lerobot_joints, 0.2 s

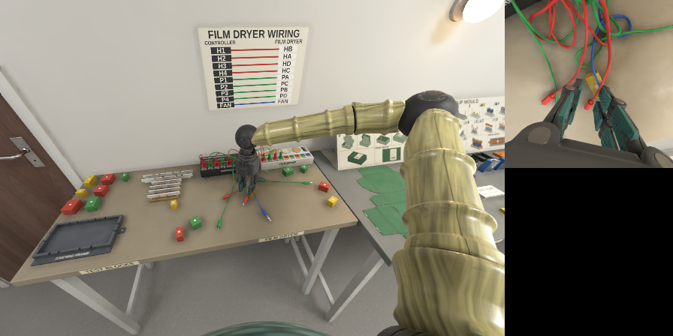R joints 111 45 62 111 102 72 103, 695 -173 56, -2 3 -100, -68 -74 -1, 29. Torso joints 597. Base. Head -17 38. Camera 133 -26 609, 75 -23 -61, -29 -96 0
{"j1.pos": 111.2, "j2.pos": 44.7, "j3.pos": 62.0, "j4.pos": 110.6, "j5.pos": 101.8, "j6.pos": 72.1, "j7.pos": 102.7, "grip.pos": 26, "t1.pos": 597.4, "forward.pos": 0.0, "left.pos": 0.0, "turn_left.pos": 0.0, "pan.pos": -16.9, "tilt.pos": 37.9}

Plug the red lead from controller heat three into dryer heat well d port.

{"j1.pos": 111.2, "j2.pos": 44.7, "j3.pos": 62.0, "j4.pos": 110.7, "j5.pos": 101.8, "j6.pos": 72.1, "j7.pos": 102.7, "grip.pos": 26, "t1.pos": 597.4, "forward.pos": 0.0, "left.pos": 0.0, "turn_left.pos": 0.0, "pan.pos": -16.8, "tilt.pos": 37.9}
